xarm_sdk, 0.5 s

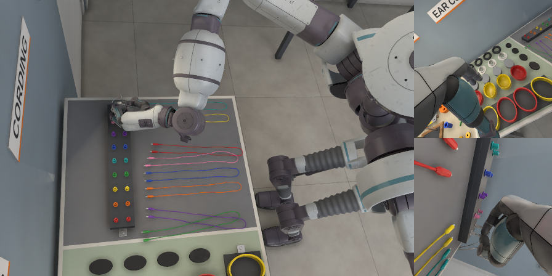R 813 -196 56, 39 -84 -38, 90 43 -2, 0, tips 24 47 134, 28 67 135, 9 55 80. L 435 518 253, 0 0 -100, -100 0 0, 119, tips 21 14 152, 30 -130 154, 6 -130 154. Base. Camera 805 437 1068, -22 -44 -87, -98 11 19
right.set_servo_cartesian([812.6, -196.1, 56.2, -177.3, 67.9, 118.1])
right.set_gripper_position(0)
right.move_thumb(24.2, 46.8, 133.8)
right.move_index(27.8, 67.5, 135.1)
right.move_middle(9.0, 55.4, 79.8)
left.set_servo_cartesian([435.0, 517.7, 252.6, -180.0, 0.0, -90.0])
left.set_gripper_position(850)
left.move_thumb(21.4, 13.6, 151.9)
left.move_index(29.9, -129.6, 153.6)
left.move_middle(5.8, -130.1, 154.5)
base.move(0.0, 0.0, 0.0)

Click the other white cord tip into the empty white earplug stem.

right.set_servo_cartesian([812.5, -196.0, 53.3, -177.1, 67.8, 118.3])
right.move_thumb(25.0, 50.7, 131.9)
right.move_index(28.8, 63.6, 132.3)
right.move_middle(9.0, 55.4, 79.0)
left.set_servo_cartesian([435.1, 517.8, 252.4, -180.0, 0.0, -90.0])
base.move(-0.1, -0.1, 0.0)
